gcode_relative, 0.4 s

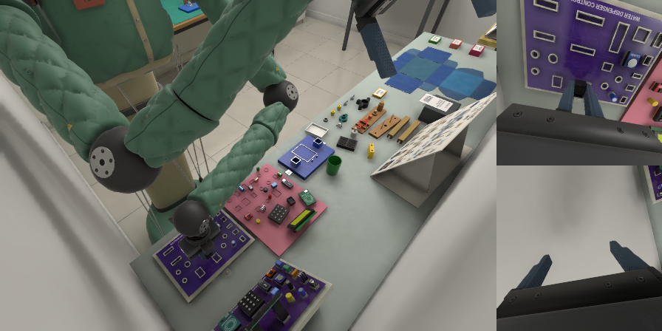R 863 150 1492, 78 -27 -57, -58 4 -81, 110. L 606 -114 851, -1 0 -100, -9 100 1, 19. Camera 982 -191 1649, -53 37 -76, 63 78 -6

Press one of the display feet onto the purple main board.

T1 G91 G1 X0.4 Y-0.9 Z-0.1
T2 G91 G1 X16.9 Y-37.6 Z-12.7 A0.0 B0.0 C0.0 S0.3
